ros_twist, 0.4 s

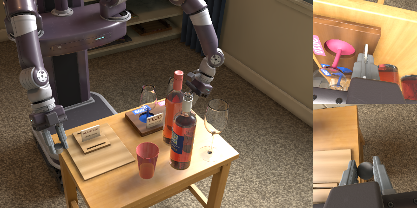R 534 -258 623, 50 4 -86, 9 -100 0, 30. L 486 279 549, -2 -45 -89, 100 -3 -1, 4. Base. Camera 1357 -474 1416, -66 46 -60, 54 84 5

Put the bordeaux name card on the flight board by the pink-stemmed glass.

right_twist: {linear: {x: 0.000, y: 0.000, z: 0.000}, angular: {x: 0.00, y: 0.00, z: 0.00}}
right_gripper: {position: 0.025}
left_twist: {linear: {x: 0.001, y: -0.001, z: -0.003}, angular: {x: 0.01, y: -0.01, z: 0.00}}
left_gripper: {position: 0.016}
cmd_vel: {linear: {x: 0.000, y: 0.000}, angular: {z: 0.000}}
